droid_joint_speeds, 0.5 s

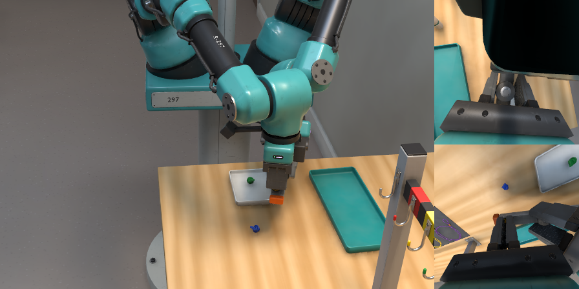R joints -14 65 49 160 -72 125, 765 22 136, 0 0 -100, -97 23 0, 4. L joints -12 46 93 108 -14 -123, 707 42 117, 62 -17 -77, -26 -97 0, 32. Camera 1777 -190 868, -84 8 -54, 8 100 2

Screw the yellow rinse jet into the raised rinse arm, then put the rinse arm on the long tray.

[0.00, 0.01, -0.01, 0.00, -0.01, -1.59, 0.77, 0.00, 0.00, 0.00, 0.00, 0.00, 0.00, 1.00]
